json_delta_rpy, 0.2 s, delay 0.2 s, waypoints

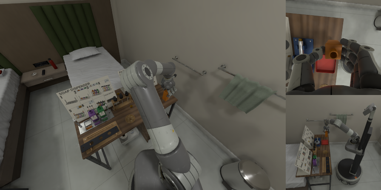R 647 -132 165, 13 -21 -97, -85 -52 0, 44, tips 0 -35 175, 30 29 178, 0 33 178, -30 32 178. Base. Camera 20 150 823, 67 -6 -74, -8 -100 0

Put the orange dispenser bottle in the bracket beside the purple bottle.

{"arm": {"position": {"x": -15.7, "y": 12.8, "z": 53.9}, "rotation": {"roll": 0.5, "pitch": -0.1, "yaw": 8.0}, "grip": 0.19, "thumb": {"thumb_x": 0.0, "thumb_y": 23.0, "thumb_z": -7.5}, "index": {"index_x": 0.0, "index_y": -11.5, "index_z": -3.5}, "middle": {"middle_x": 0.0, "middle_y": -14.9, "middle_z": -3.9}, "ring": {"ring_x": 0.0, "ring_y": -12.8, "ring_z": -3.0}}, "base": {"forward": -0.1, "left": 0.0, "turn_left": 0.0}}
